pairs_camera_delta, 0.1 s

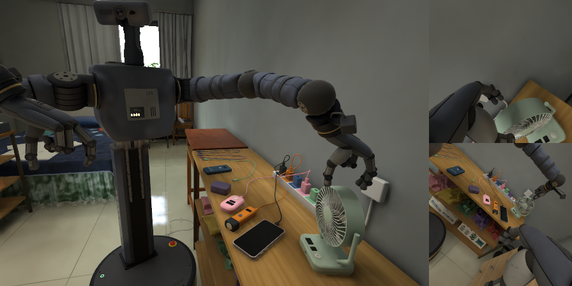R -317 38 444, -3 96 28, 94 -7 33, 80, tips 15 -1 124, 24 94 125, 6 94 125, -10 40 66, -22 39 59. L 312 94 508, -3 92 39, -100 -3 0, 65, tips 15 -7 124, 23 -87 126, 6 -87 125, -10 -40 66, -21 -39 60. Base. Camera 442, 3 -96 -28

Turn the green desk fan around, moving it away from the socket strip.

R: position x=+0 y=+0 z=+0 grip=+1 thumb thumb_x=+0 thumb_y=+0 thumb_z=+0 index index_x=+0 index_y=+0 index_z=+0 middle middle_x=+0 middle_y=+0 middle_z=+0 ring ring_x=+0 ring_y=+0 ring_z=+0 little little_x=+0 little_y=+0 little_z=+0 | L: position x=+0 y=+18 z=+4 grip=+1 thumb thumb_x=+0 thumb_y=+1 thumb_z=+0 middle middle_x=+0 middle_y=+0 middle_z=+0 ring ring_x=+0 ring_y=+0 ring_z=+0 little little_x=+0 little_y=+0 little_z=+0 | base forward=+0 left=+0 turn_left=+0.0
